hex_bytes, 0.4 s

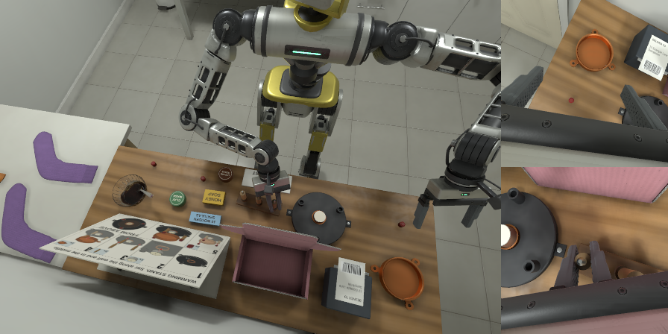R 31 835 218, 13 81 -57, -97 0 -22, 17. L 444 671 129, 1 82 -57, -100 0 -1, 110. Base. Camera 889, -6 91 40, 100 6 0

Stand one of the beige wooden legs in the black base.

9697B36C57BC809861FFF800800800800800800000800800800
